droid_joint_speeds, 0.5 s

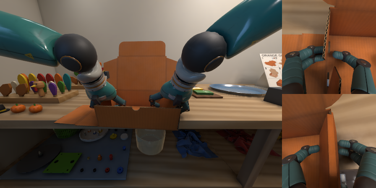R joints 108 49 -112 112 -134 51 28, 539 -95 917, 61 10 -78, -8 -98 -18, 43, tips 0 -31 130, 12 30 130, -12 30 130. L joints 86 53 -84 110 -134 67 -6, 545 116 912, 59 -5 -81, -9 -100 0, 16, tips 0 17 129, 12 -16 130, -12 -17 131. Torso joints 479. Base. Head 0 17. Camera 199 -1 1079, 96 0 -29, 0 -100 0

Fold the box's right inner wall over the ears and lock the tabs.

[0.00, 0.00, 0.00, 0.00, 0.00, 0.00, 0.00, 0.66, 0.000, 0.000, 0.000, 0.000, 0.000, 0.000, 0.000, 0.000, 0.000, 0.04, -0.09, -0.06, -0.01, -0.09, 0.17, 0.02, 0.80, 0.000, 0.000, 0.000, 0.000, 0.000, 0.000, 0.000, 0.002, 0.000, 0.000, 0.000, 0.000, 0.000, 0.00, 0.00]
